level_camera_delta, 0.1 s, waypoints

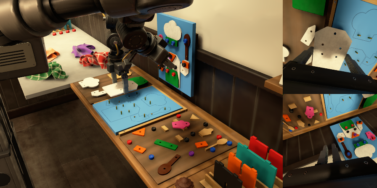R 68 353 846, 52 69 51, -55 -19 82, 14. L -126 535 1069, 0 100 1, 49 1 -87, 102. Base. Camera 607, -3 48 88, 100 6 0

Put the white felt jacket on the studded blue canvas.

R499500501500500500500 L498499464499499501490 B501500500
